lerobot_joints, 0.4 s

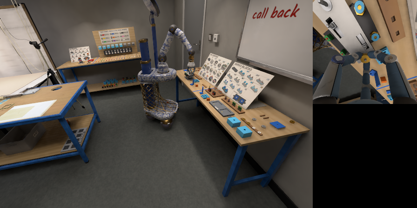R joints -8 19 -16 127 9 35 24, 415 -33 802, 1 0 -100, 78 -62 1, 17, tips 0 -15 145, 15 7 145, -12 13 146. Torso joints 430. Base. Camera 429 -1674 1392, -25 81 -53, 97 24 -9
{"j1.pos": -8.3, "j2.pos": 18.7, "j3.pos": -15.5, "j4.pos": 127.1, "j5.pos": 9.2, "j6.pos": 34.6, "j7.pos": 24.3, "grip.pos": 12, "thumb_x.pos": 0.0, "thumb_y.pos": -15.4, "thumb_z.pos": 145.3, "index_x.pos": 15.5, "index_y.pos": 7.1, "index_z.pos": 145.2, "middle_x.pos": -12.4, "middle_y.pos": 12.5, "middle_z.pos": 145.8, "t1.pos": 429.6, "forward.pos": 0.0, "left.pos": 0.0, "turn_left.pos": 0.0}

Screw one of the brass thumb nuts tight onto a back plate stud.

{"j1.pos": -8.5, "j2.pos": 19.0, "j3.pos": -15.8, "j4.pos": 126.5, "j5.pos": 9.5, "j6.pos": 35.4, "j7.pos": 25.5, "grip.pos": 12, "thumb_x.pos": 0.0, "thumb_y.pos": -16.8, "thumb_z.pos": 145.4, "index_x.pos": 16.6, "index_y.pos": 7.5, "index_z.pos": 145.2, "middle_x.pos": -13.1, "middle_y.pos": 13.3, "middle_z.pos": 145.9, "t1.pos": 429.6, "forward.pos": 0.0, "left.pos": 0.0, "turn_left.pos": 0.0}
